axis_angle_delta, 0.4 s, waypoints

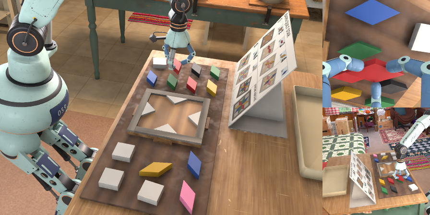R 453 174 72, 0 1 -100, 13 99 1, 41, tips 0 -31 133, 23 12 132, -24 14 132. Base. Camera 639 -948 750, -16 77 -62, 97 23 4

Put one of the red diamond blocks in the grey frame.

position: 0.9 -14.4 -0.1; rotation: -0.92 0.39 0.07 0.3; gripper: 2.6; thumb: 0.0 0.3 -0.1; index: -0.6 -0.2 -0.3; middle: 0.7 -0.4 -0.4
base: 0.0 0.0 0.0
